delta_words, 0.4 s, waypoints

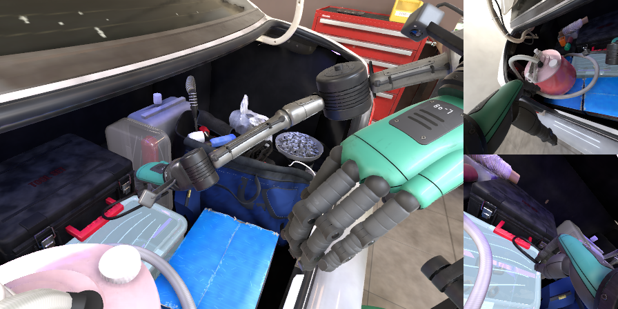R -153 483 498, -18 97 15, -77 -23 59, 0, tips 14 40 125, 20 55 127, 4 51 126, -13 49 122, -27 49 109. L 132 198 192, 0 100 0, 95 0 31, 96, tips 15 12 123, 21 -106 124, 4 -106 125, -13 -107 122, -28 -104 102. Camera 1165, 5 55 83, 100 -10 0

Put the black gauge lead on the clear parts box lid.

R right 24 down 40 near 11 tipnear 2 cw 2 tipright 4t503524490i500485494m500493496r501498499l500500500 L right 0
